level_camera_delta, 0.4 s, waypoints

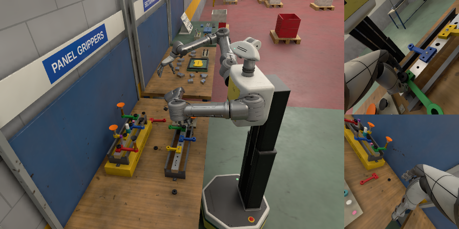R -80 801 1675, 0 100 0, -97 0 -25, 104, tips 9 -10 133, 25 112 135, 6 113 135, -11 113 131. L 36 1023 1276, 0 100 0, -87 0 49, 24, tips 14 -23 134, 16 -79 135, 7 -47 80, -11 -44 72. Base. Camera 1134, -3 58 81, 100 5 0

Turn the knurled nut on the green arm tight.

R500500499500500500500t500500500i500500500r500500500 L499500499500500500491t501494500i500507500m500500500r500501499 B500500500
